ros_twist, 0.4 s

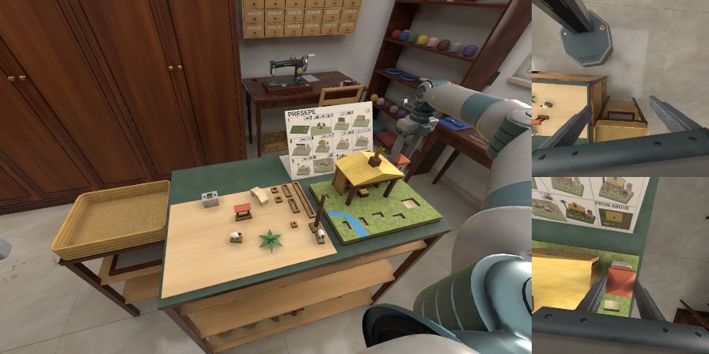R 492 -823 944, -1 0 -100, -21 -98 0, 57. L 462 316 1150, 0 0 -100, 0 100 0, 128. Base. Head -27 41. Camera 129 -40 1446, 67 -34 -66, -45 -89 0

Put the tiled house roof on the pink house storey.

right_twist: {linear: {x: 0.000, y: 0.000, z: -0.004}, angular: {x: 0.00, y: 0.00, z: 0.00}}
right_gripper: {position: 0.046}
left_twist: {linear: {x: 0.000, y: 0.000, z: 0.000}, angular: {x: 0.00, y: 0.00, z: 0.00}}
left_gripper: {position: 0.128}
cmd_vel: {linear: {x: 0.000, y: 0.000}, angular: {z: 0.000}}
head: {pan: 0.00, tilt: 0.00}
